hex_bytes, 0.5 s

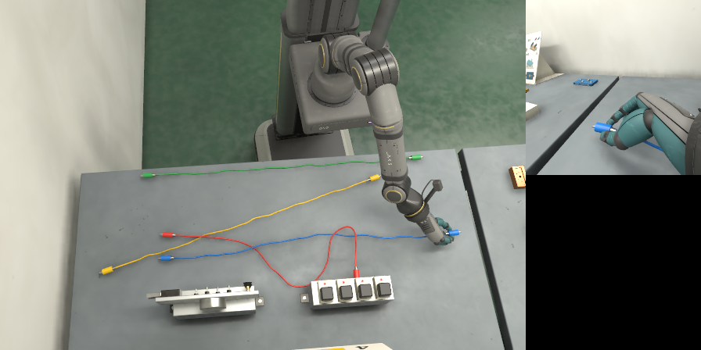R 499 1238 331, 76 64 8, 10 0 -99, 4, tips 12 26 104, 13 49 106, 5 37 57. Base. Camera 1282, 0 93 37, 100 0 0

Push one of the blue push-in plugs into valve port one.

87980579D800800800FFF8008008008047F17F68018027DA800800800
